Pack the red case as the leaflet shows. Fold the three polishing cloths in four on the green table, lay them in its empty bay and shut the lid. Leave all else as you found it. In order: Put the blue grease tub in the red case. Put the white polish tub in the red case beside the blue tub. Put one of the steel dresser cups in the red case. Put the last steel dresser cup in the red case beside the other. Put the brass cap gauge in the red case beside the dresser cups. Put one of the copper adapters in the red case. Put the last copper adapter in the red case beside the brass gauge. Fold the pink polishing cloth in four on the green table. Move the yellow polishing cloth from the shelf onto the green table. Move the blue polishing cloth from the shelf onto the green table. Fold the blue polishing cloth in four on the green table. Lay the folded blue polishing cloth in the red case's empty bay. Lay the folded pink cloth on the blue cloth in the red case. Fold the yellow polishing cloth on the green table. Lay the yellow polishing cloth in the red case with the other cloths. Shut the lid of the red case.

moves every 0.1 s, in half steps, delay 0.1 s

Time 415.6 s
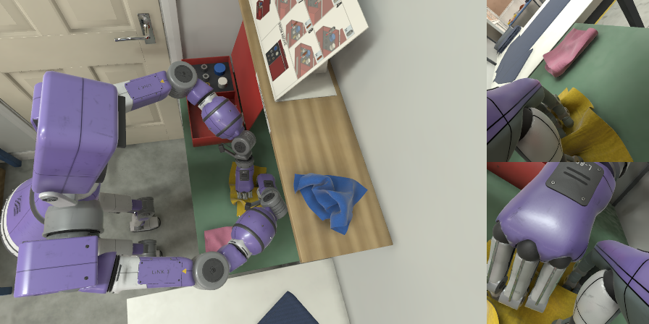C568 R545777329500600501501499600026t514520624i521561626m504561625r488561622e498710253 L528777328516599498501502600028t514478624i521428625m504442625r487441622e470703396

Rt501507500i500494500m500495500r500495500 Lt501494500i500504500m500505500r500505500
Rt501507500i500494500m500495500r500495500 L501510502t501494500i500504500m500505500r500505500
Rt500507500i500494500m500495500r500495500 Lt501494500m500505500r500505500
R500508500t500507500i500494499m500495500r500495500 L500508500t500493500i500504501m500506500r500505500
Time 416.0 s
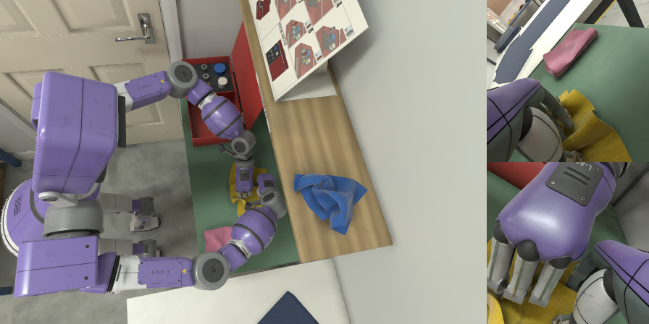C568 R545777329500600501501499600013t515526625i521554626m504554625r488554622e498710253 L528777329516599498501502600019t515474625i521432625m504448626r487447622e470703396

Rt500507500i500493498m500495500r500495500 Lt500492500m500506500r500505500
R499510498t501508500m500495500r500495500 Lt501493499i500505500r500504500
Rt500508500m500495500r500496500 Lt500493500i500506500
R500510500t501505499i500499500m500499499 Lt500493500i500506500
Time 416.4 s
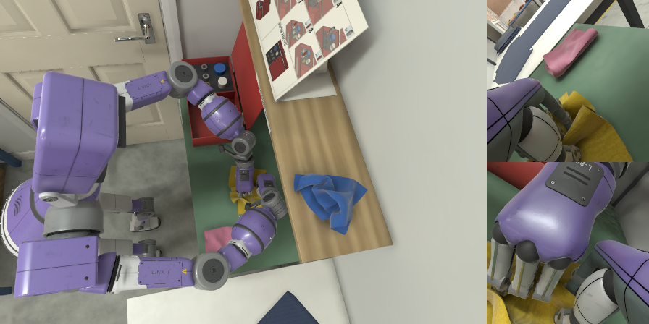C568 R545776328500600502501498600003t515531625i521549625m504549626r488548622e498710253 L528776328516599498501502600008t515467625i520437626m504452626r487452622e470703396

Rt502521493i499490496m500494497 Lt500493500i501506500
R500510500t504535484i498480490m501490494 Lt501491499i501507500
Rt506542478i497475487m501487493 Lt501496499i500507500
Ri497476487 Li500508499
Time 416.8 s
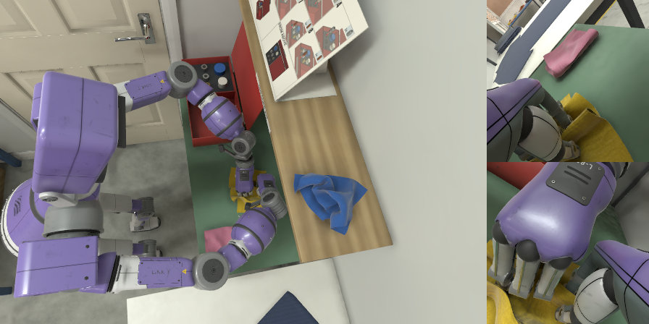C568 R545777329500600502501498600000t515534625i521549625m504548625r488547622e498710253 L528776328516599497501502600003t515465626i521442627m503451627r487452622e470703396

Lt501484495i499508497m501505497
Rm500487493 Lt503469488i499515493m501509495
L499510504t506456478i498521489m502514492
L499508504t506456476i498521489m502515491
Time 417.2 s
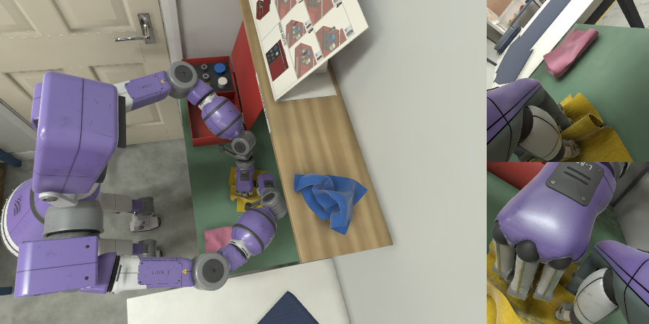C568 R545776329500600502501498600000t515534624i521549625m504548625r488547622e498710253 L528776328516599498501502600000t515462625i521447625m503450627r487452622e470703396

R499510498i497475487 Li498521489
Rm502487493 L499510502
hold
Rt506542478m502487493
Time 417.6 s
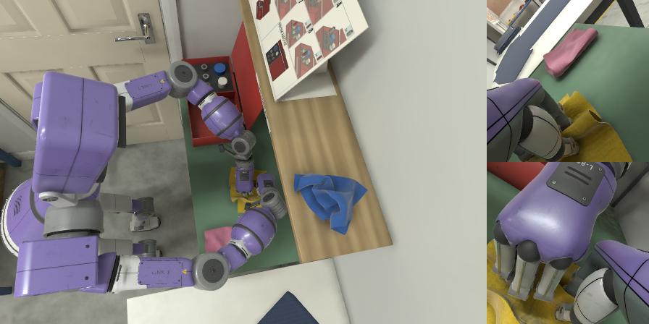C568 R545777329500600502501498600000t515534625i521549625m503547625r488547622e498710253 L528776328517599498501502600000t515461625i521447625m504449627r487451622e470703396

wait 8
L499508502
hold
hold
L501510502
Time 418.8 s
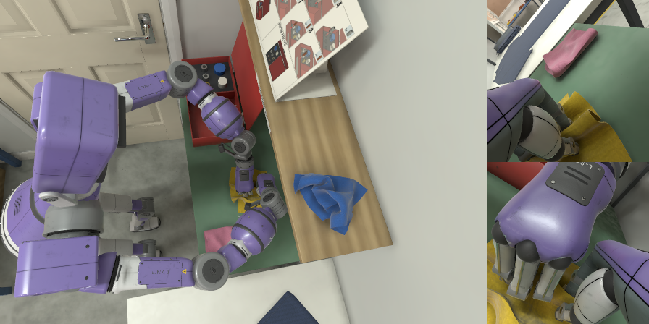C568 R545776329500600502501498600000t515534625i521549625m504548626r488547622e498710253 L528776328517599498501502600000t515461625i521447625m504449627r487451622e470703396

hold
hold
hold
hold
L499508502
hold
hold
L499510502
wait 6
R499506498 L499506502
R499500496502500501500 L499502502502500501500
R501494496504500501500 L499494502504500501500
R501486496504500499500 L499486502506500500500
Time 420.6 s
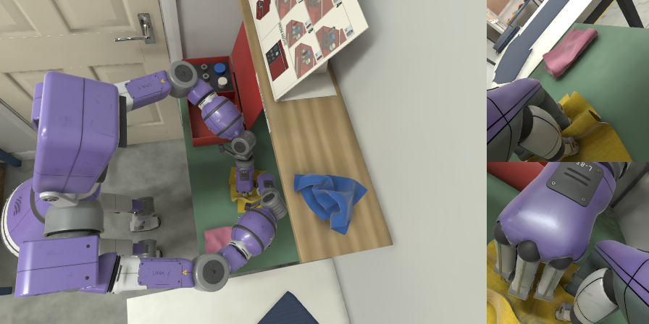C568 R545775328500600504501496600000t515534625i521549625m504547626r488547622e498710252 L528775329516599500501500600000t515461625i521447625m504449627r487451623e470702396

R499478498506500498500 L501478502506500500500
R501476498506500498500 L500476500506500500500
R501476498506500500500 L500478500508498500500
R501478496506500500500 L500480500506498500500
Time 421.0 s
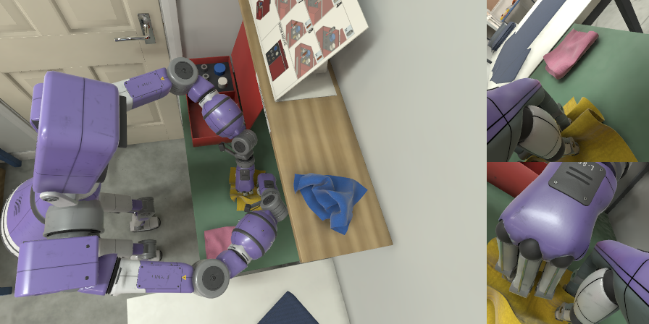C568 R545770328501600508501492600000t515534625i521549625m504547625r488547622e498709248 L528770329516598505501495600000t515461625i521447625m504449627r487450623e471698396

R499484498506500498500 L500484500504500499500r502508496
R502490499 L498490501504500499500
hold
R501498498i497475486
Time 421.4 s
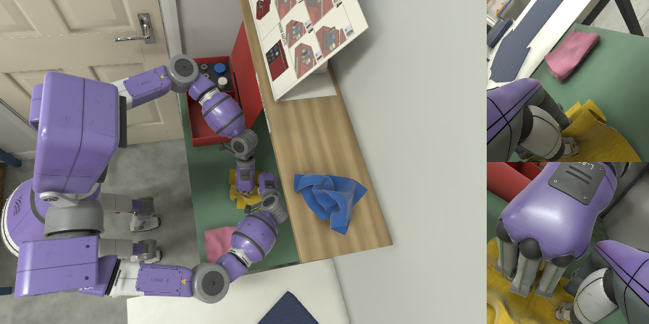C568 R545768328502599510501490599000t515534625i521549625m504547625r488547622e498709246 L528769329517598507501493600000t515461625i521447625m504449627r487452622e472695396

L501500502
hold
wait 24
R500494500502500499500 L500494500
R501486502504500499500 L501486502502498499500
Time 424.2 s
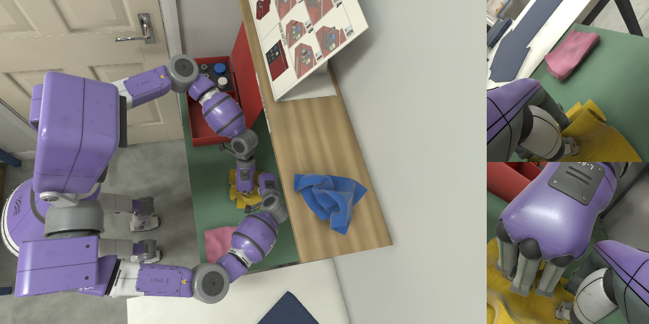C568 R545768328502599510501490599000t516535625i521550626m504547626r488547622e498709246 L528768329517598507501493600000t515461625i521446625m504449627r487453622e472695396

R501474502506498498500 L501472504505498497500e501470504
R501464502507498496500 L499464504509498496500
R501456504509498496500 L499456502509498496500
R501456504509498496500 L499456502509498496500
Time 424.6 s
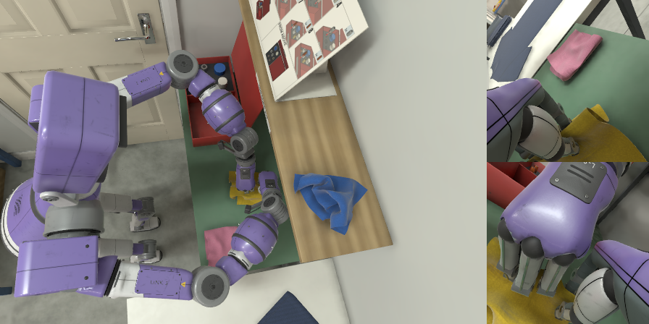C568 R545761329504599516500484599000t516535625i521550626m504547626r488547622e498707243 L528761330520597513500487599000t515461625i521446625m504449627r488453622e472688397

R501454504511496495500e502484485 L501454504511498493500
R501454504511496495500 L501454504511496493500
R501456504511498495500 L501456502509496496500
R501458504512498497500 L501458502511498495500
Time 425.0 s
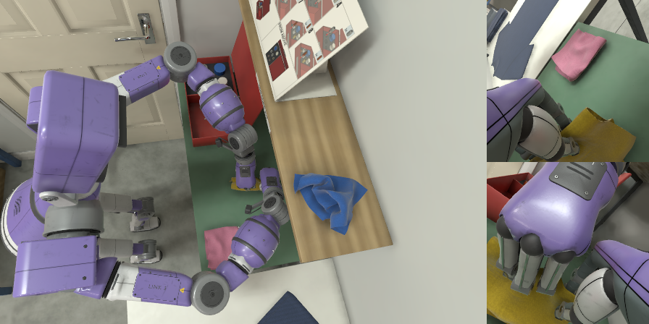C568 R545752331507597523497478597000t516535625i521550626m504548626r488547622e498704240 L528752331523595519497481598000t515461625i521446625m504449627r487453622e472681397

R503470495514498496500 L503468495513498495500
R507482486515496496500 L506480484515496494500
R509502477517496495500 L508500473517496495500e526470458
R511518470518496497500 L510514466519496495500e532480448
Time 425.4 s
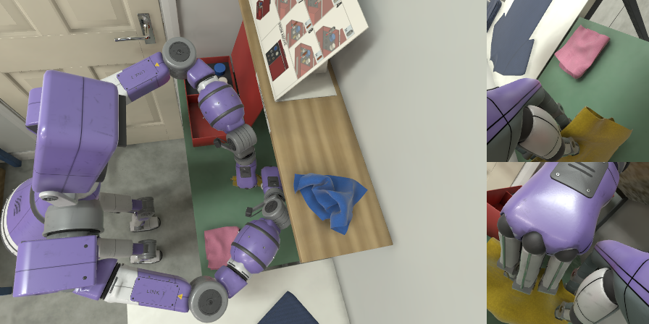C568 R546746330509594533494468594000t516535625i521550626m504548626r488547622e497707235 L529747329527592529494471596000t515461625i521446625m504449627r488453622e475675392

R510526468514496498500 L512522466514494498500e532498448
R512530468510496499500 L512526466508494500500e527508454
R512530468506496500500 L510528466506496498500e524510457
R510528468504494499500 L509526464504496499500e520512460
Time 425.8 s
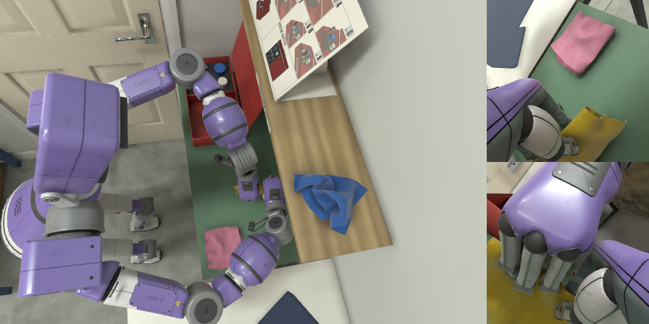C568 R549752322509590542491459591000t516535625i521550626m504548626r488547622e494714233 L532752321526588539490462592000t515461625i521446625m504449627r488454621e481675382

R509522464 L511522462502496499500e519512460
R513512463502496499500 L512512460501496498500
R512510460502496499500 L512510458501496498500
R512506460499496498500 L514506457499496498500
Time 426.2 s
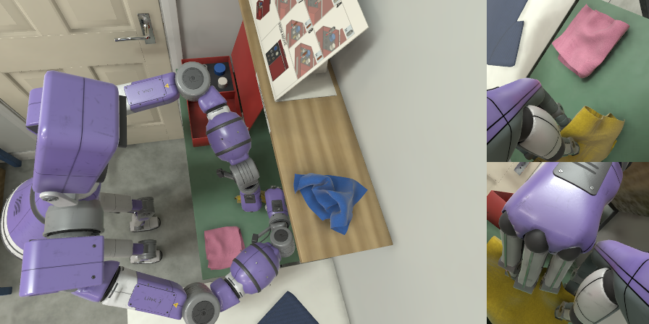C568 R551756315508589544488457590000t516535625i521550626m504548626r488547622e493715232 L534755313526587541488461591000t515461625i521446625m504449627r488454621e484678373

R514506459499496498500 L513504455499496498500
R514506459499496498500 L513504455
R514508457499496498500 L513506455499496498500
R514506457 L514506457499496498500e509502454
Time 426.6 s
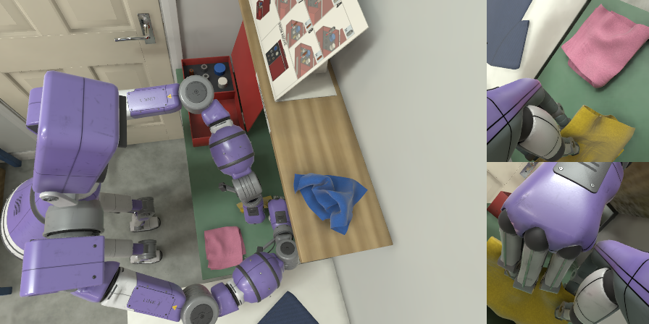C568 R553757307508589544485457589000t516535625i521550626m504548626r488547622e492715230 L537757304525587542485461591000t515461625i521446625m504449627r488455621e487680364

R513506462499496498500 L512504460501496496500e507502457
R511506464 L511502462e506508461
R508504473 L508504469499498498500e504506468
R506502482500498500500 L508502481
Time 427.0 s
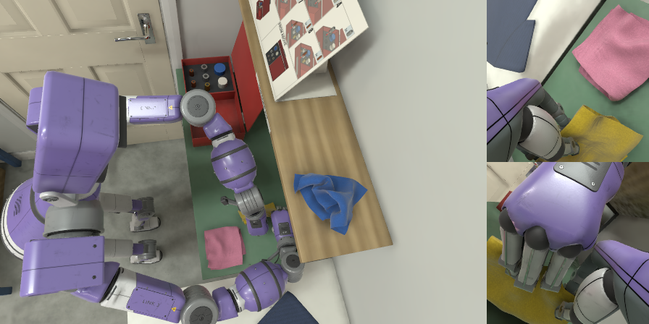C568 R556758298508589544483458589000t516535625i521550626m504548626r488547622e492715230 L539758295526587543482461590000t515461625i521446625m504449627r488455621e488681355

R504500491 L504500493
L499500498
hold
hold
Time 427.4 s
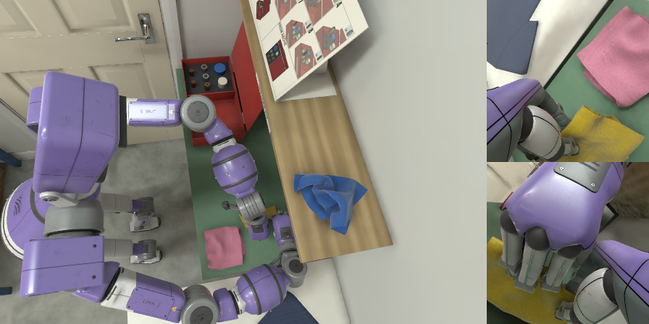C568 R556758297508589544482458589000t516535625i521550626m504548626r488547622e493714230 L540758294526587543482461590000t515461625i521446625m504449627r488455621e488681354

hold
R501502496499500498500 L501502496
R503504489 L503504489
R507508480499502498500 L507506478499498498500e501516481
R508508473499502496500 L509508471e499532482
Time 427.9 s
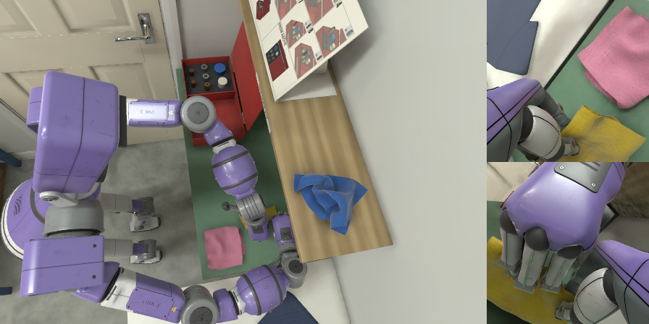C568 R557759294509589544482458589000t516535625i521550626m504548626r488547622e492715230 L541759291526587543481461590000t515461625i521446625m504449627r488455621e488683352

R508510467498502494500 L510508468498500499500e500534477
R510510466498500494500 L510508466497500497500e500534475
R510510466497500495500 L509508464497500497500e497536474
R510512466497502495500 L510512466497500497500e496536470
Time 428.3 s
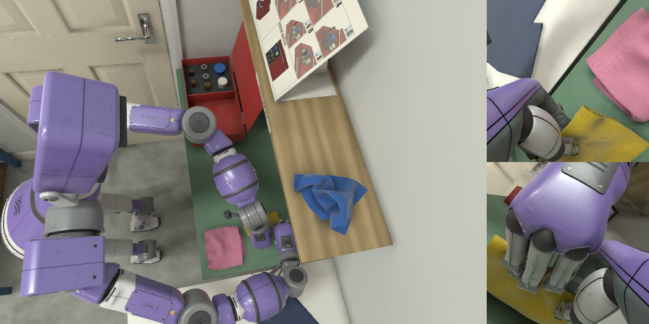C568 R559760288513589543481460590000t516535625i521550626m504548626r488547622e492715228 L542760285527587541481463591000t515461625i521446625m504449627r488455621e488691346

R510514466497502495500 L510514468497502497500e495534472
R508518469497502495500 L508518469497502495500e495536472
R507522471497502495500 L506520469497500495500e492536475
R507522471496502493500 L509520471495500495500e490534476
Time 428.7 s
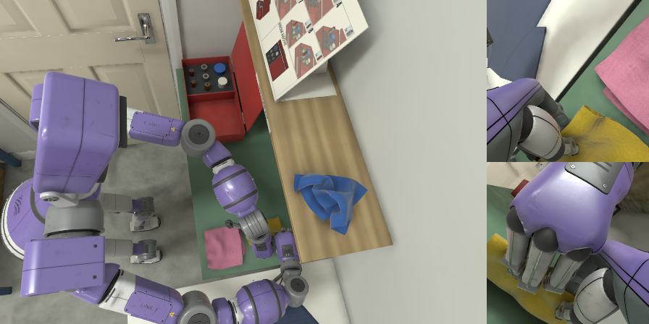C568 R561764280517590540481463591000t516535625i521550626m504548626r488547622e491715226 L545764277530587538481466592000t515461625i521446625m504449627r488455621e487699340

R507524471494502493500 L507522471495500495500
R508520473496502493500 L506518474495502495500
R505514480497502495500 L506514482
R503510487 L503510487497500497500
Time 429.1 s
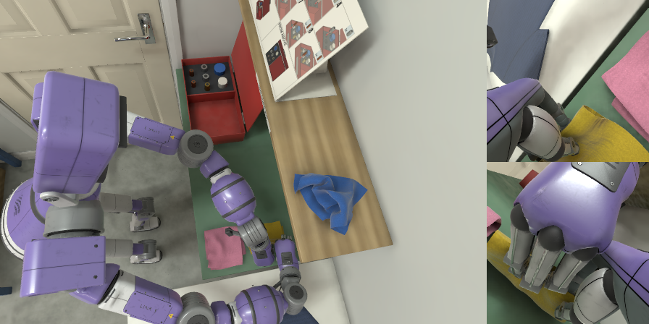C568 R562768275522590537481467592000t516535625i521550626m504548626r488547622e490716225 L546768271532588535481470593000t515461625i521446625m504449627r488455621e485703335

hold
hold
hold
L500500500
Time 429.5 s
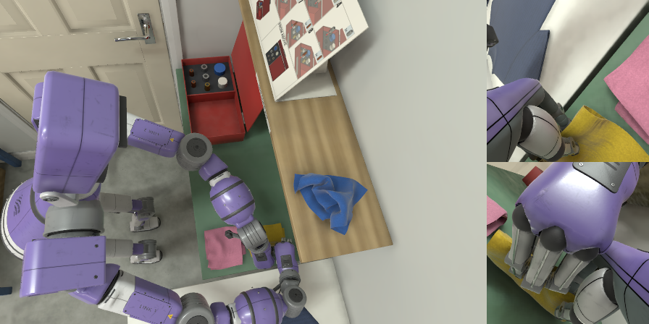C568 R562769274522590536481467593000t516535625i521550626m504548626r488547622e490716225 L546769271533588534480471594000t515461625i521446625m504449627r488455621e485704335

Rt504540479i496475486 Lr501503498
Rt503529487i498484492m501496495r499506501 Lt504470485i499513493m501508494r500496500
Rt500507497i499504499m500512500r499511500 L500500500t501495496i500497498m500491499r499483502
Rt499490500i499517501m500519500r500519500 Lt500513499i501486500m500485499r499479502
Rt499486501i500519500m500515500r501514500 Lt500518500i501484501m501486499r500484500
Rt500485501i500516500m500512500r501509500 Lt500518501i501487501m500488499r500491499
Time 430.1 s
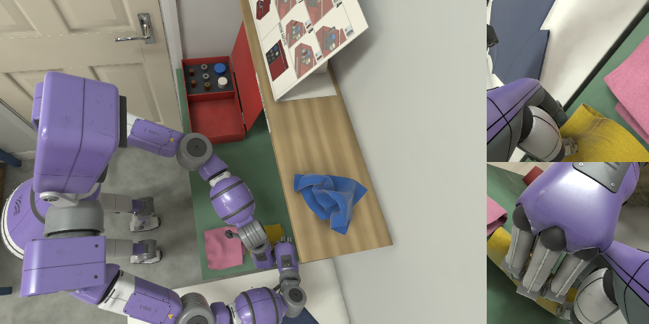C568 R562769274522590536481467593020t515529624i521564626m504565625r488565622e490716225 L546769271533588534480471594020t515470624i521434625m504435626r487435622e485704335

Rt500494500i500506499m500506500r500506500 Lt500507500i500496500m500494499r500495499
Ri500501500m500503500 Lt500501500m500498500
hold
hold
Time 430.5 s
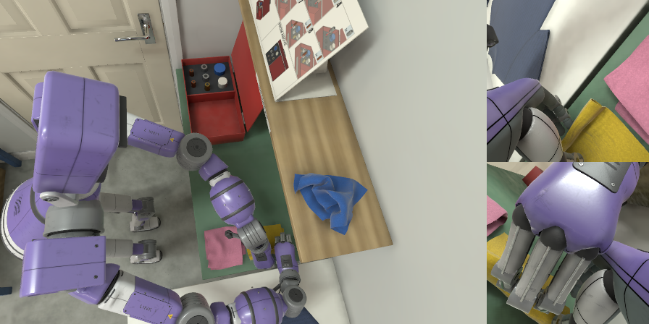C568 R562769274522590536481467593032t515523624i521570626m504570625r488571622e490716225 L546769271533588534480471594032t515477624i521430625m504430625r487430621e485704335

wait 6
R499494496 L499494496
R498486492498500499500 L498484492
R498474486e495482472 L496472486498502499500
R497464482498500499500 L494464483496502499500
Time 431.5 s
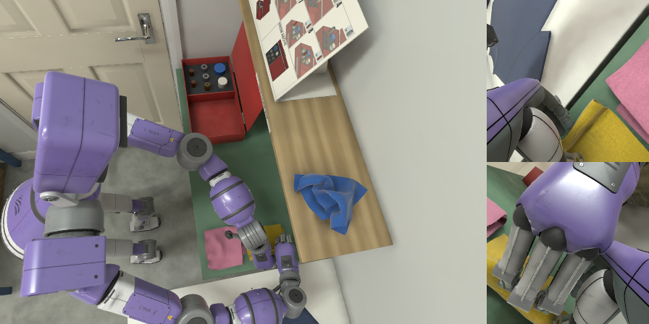C568 R562766272523591535481469593032t515523624i521570626m504570625r488571622e489714222 L546766269533588534481471594032t515476624i521430625m504430625r487430621e485702334

R495458481496502501500 L492460486494500500500
R491460482496502501500 L490460492492498500500
R490464484497504503500 L485464506490496501500
R486466487497506503500 L480466520486494502500
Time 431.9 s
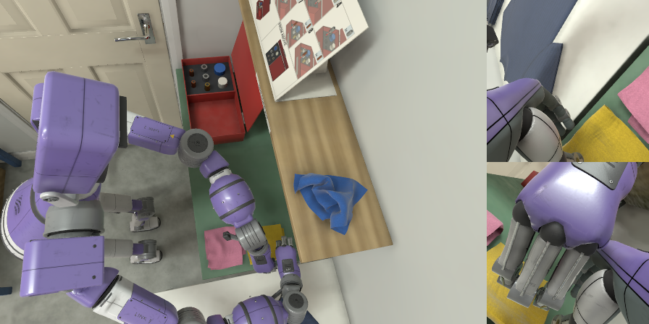C568 R561759269523592533482471594032t515523624i521570626m504570625r488571622e487710215 L544759267533590529480476595032t515476624i521430625m504430625r487430621e486699339

R485470489497508505500 L477470531482494503500
R483472490500508506500 L476472535482494503500e501494576
R483472492500508506500 L474472536482492503500e496494573
R483472490498508507500 L474472536480492503500e492498574
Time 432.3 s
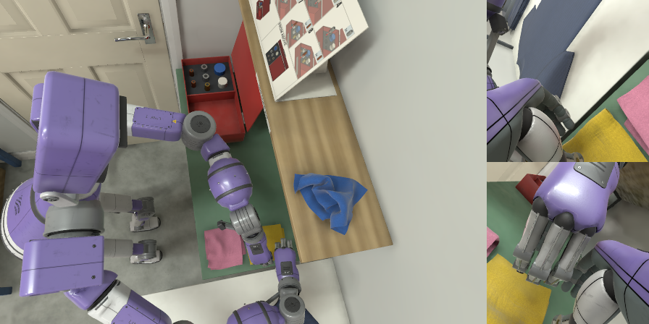C568 R557752266521593530489472595032t515523624i521570626m504570625r488571622e483707208 L539752273531593520476488596032t515476624i521430625m504430625r487430621e487698356

R483472490497508505500 L474474536482494503500
R483472490499510504500 L474472536482492503500
R483472492499508504500 L476472533482492503500
R485474491498508507500 L478476533485494504500
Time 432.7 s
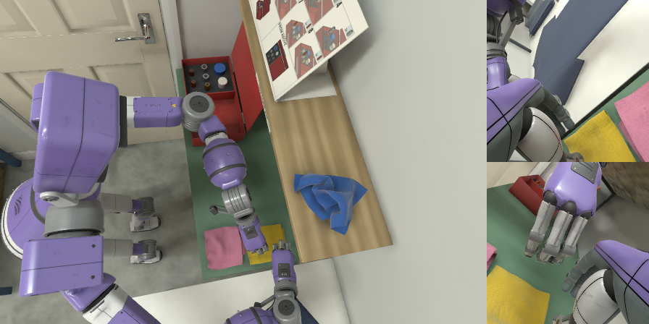C568 R553745264520594526497474596032t515523624i521570626m504570625r488571622e479704202 L532745281529596506469503595032t515476624i521430625m504430625r487430621e484699370

R490480494 L483484523488496503500
R493488496501504502500 L489488515492496502500
L496494507496498501500
hold
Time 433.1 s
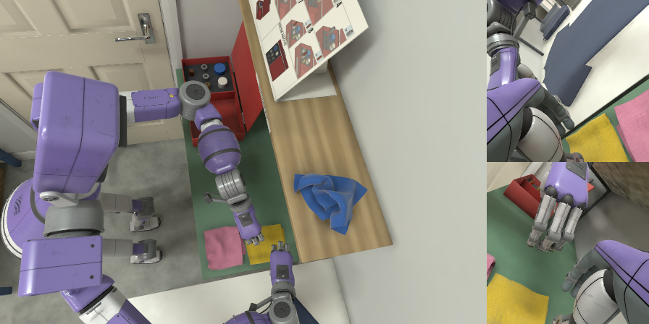C568 R551743263518595525501474597032t515523624i521570626m504570625r488571622e478702200 L530742285527596501467508594032t515476624i521430625m504430625r487430621e482699376

R500500500
hold
hold
R494492500501504502500t500498500i500502500m500502500r500502500 L494498510498500501500t500503500i500498500m500497500r500497500
R485482500505508505500 L490496523496500501500
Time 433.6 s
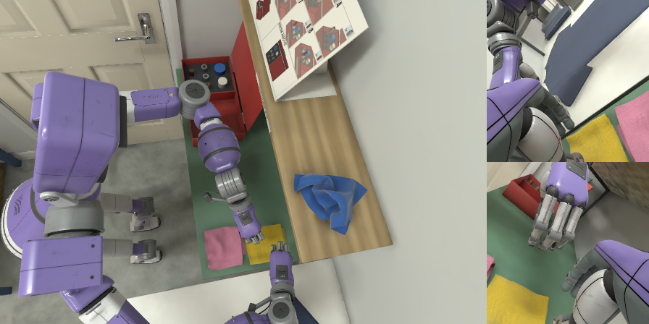C568 R551742263518595525501474597032t515523624i521570626m504571625r488571622e477702199 L530742285527596501467509594032t515476624i521430625m504430625r487430621e482700377

R476468502510516506500i500502500 L481492540495500503500m500498500
R466458503512522507500e460476459 L475490554493498506500
R457452503515526509500 L471488563491498506500
R457450503515526511500 L470488566491498506500
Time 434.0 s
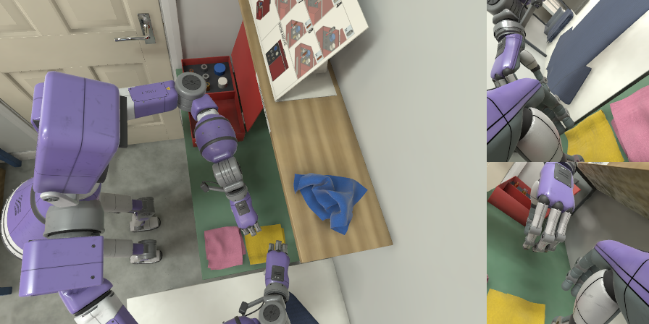C568 R544733264518594531518466592036t515521624i521572626m504572625r488573622e469698191 L525740296524597496466513593037t515479624i521428625m504427625r487427621e476700389

R458450505515526511500 L470488568491498506500e455490565
R460448506517528508500 L470488566491498506500
R466448511516528504500 L472490561491498506500
R475450517514528498500 L477494554493498506500
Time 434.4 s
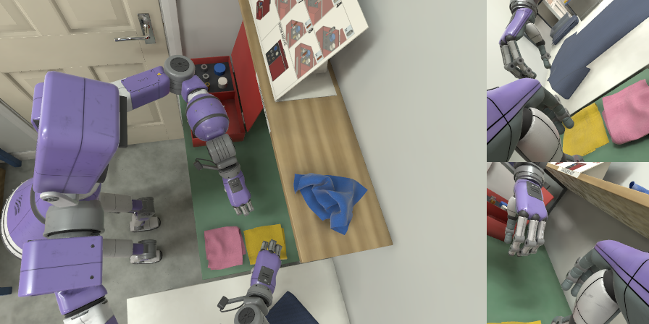C568 R536724265519591537536459584036t515521624i521572626m504572625r488573622e459692184 L519738309521597490464517592037t515479624i521428625m504427625r487427621e466699403

R485452522511528495500 L483498546495496503500
R491452527511528493500 L486498541495496503500
R491450529512530491500 L486498541497496503500
R490450532512530491500 L484498541496496501500
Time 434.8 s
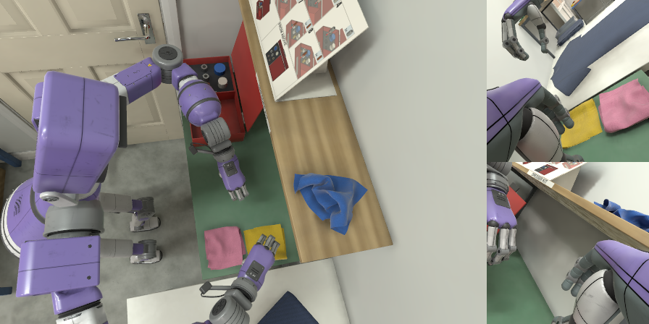C568 R534713270531587539551451571036t515521624i521572626m504572625r488573622e455689182 L515737318518597487461520590037t515479624i521428625m504427625r487427621e457699410

R490450532512528491500 L484498541496496501500
R492450531512528489500 L484498541495496503500
R493450529512530489500 L486498541495496503500
R494450531512532491500 L484500541496496501500
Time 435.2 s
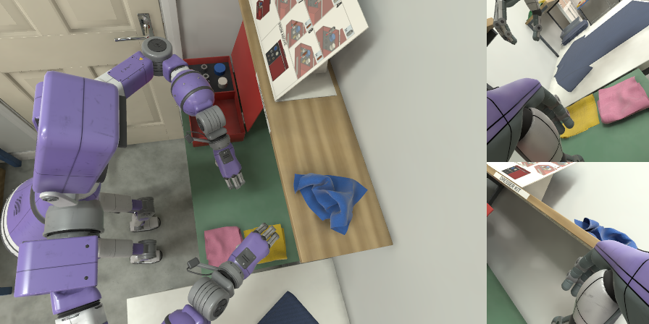C568 R532702277546581537560441554036t515521624i521572626m504572625r488573622e457689183 L512736327518597484458522588037t515479624i521428625m504427625r487427621e448698416

R496448532512532491500 L485498539496496501500
R498448533510530489500e561510538 L486498535497496503500
R501448535507530488500e573504551 L488498532497498505500
R503446536503532489500 L489498530495498505500
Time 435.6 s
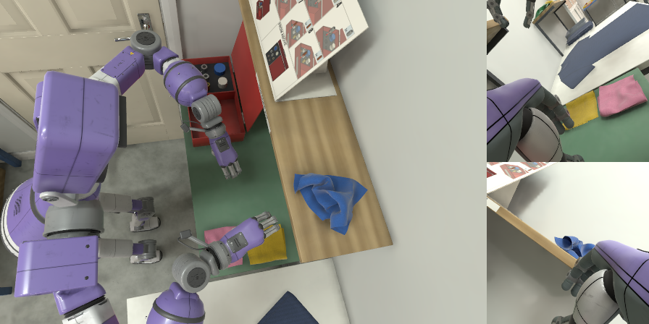C568 R532690284560574531565433535036t515521624i521572626m504572625r488573622e470691191 L508736335517597482455524586037t515479624i521428625m504427625r487427621e440697420

R504446538503532489500 L489496528495498503500
R504444540503532489500 L488496526497498503500
R506446540502530491500 L490496523497498503500
R512452538502528491500 L491498521497500505500
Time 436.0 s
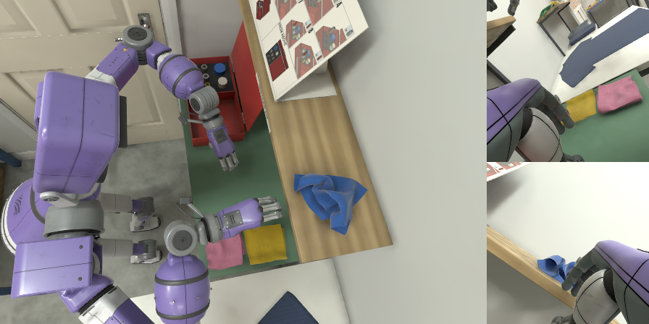C568 R533677292572567517565426515036t515521624i521572626m504572625r488573622e488689209 L506735342515597479453526584037t515479624i521428625m504427625r487427621e435696423

R520462538500524492500e548470582 L494498516
R528470536500520492500 L497500511499500502500
R533480533500516494500
R534488528499512496500
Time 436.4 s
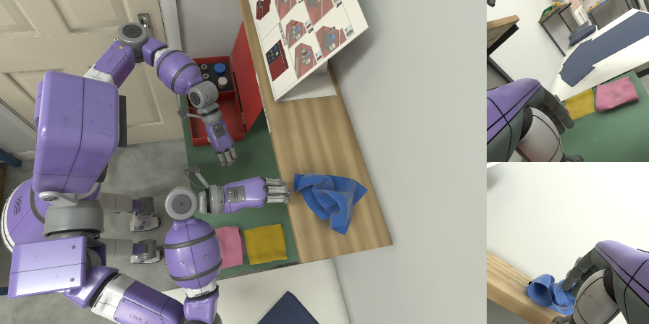C568 R538670299577563506563423505036t515521624i521572626m504572625r488573622e497684225 L505735344513597477453526584037t515479624i521428625m504427625r487427621e433696424

R528492522499508496500 L500498500
R520496513
R510498508
hold
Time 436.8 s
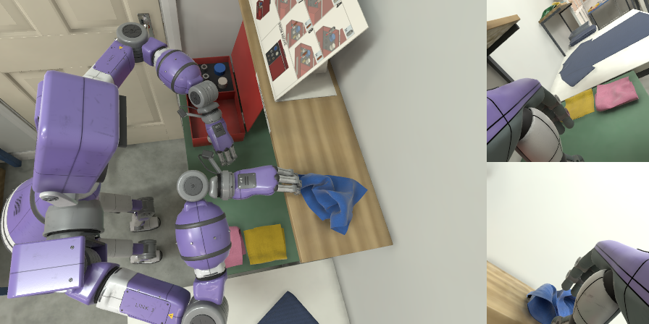C568 R544668303579562502562421502036t515521624i521572626m504572625r488573622e498683230 L505735344512597477453526584037t515479624i521428625m504427625r487427621e433695424

hold
hold
R502502499
R506502500
R509502502500502500500
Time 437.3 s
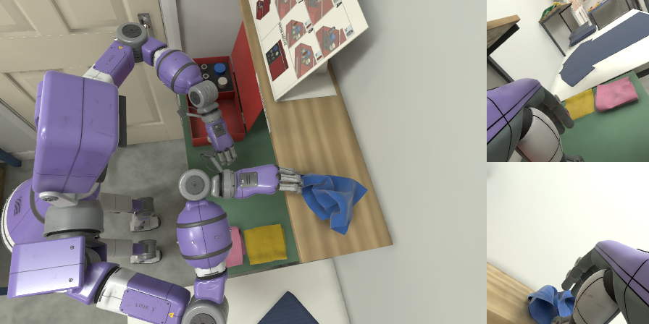C568 R545668303579562502562421502036t515521624i521572626m504572625r488573622e498684230 L505735344513597477453526584037t515479624i521428625m504427625r487427621e433695424

R511502501
R511504501
R511504501
R511502501
